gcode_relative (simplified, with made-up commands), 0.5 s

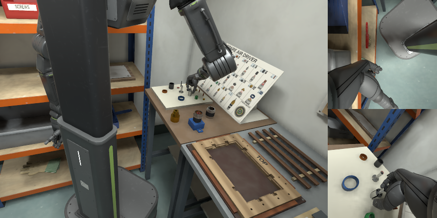R 456 -185 851, 0 0 -100, 48 88 0, 19, tips 13 17 105, 13 62 105, 5 36 62, -9 34 55, -18 33 50. L -111 273 624, -81 -5 -58, -56 -18 81, 81, tips 13 10 103, 18 -89 104, 3 -90 105, -11 -90 102, -24 -88 86. Base. Camera -521 -512 1375, 75 37 -55, 49 -87 9

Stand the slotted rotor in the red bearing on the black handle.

T1 G91 G1 X-0.8 Y-0.1 Z-3.9 A0.0 B0.0 C0.0 S19.4
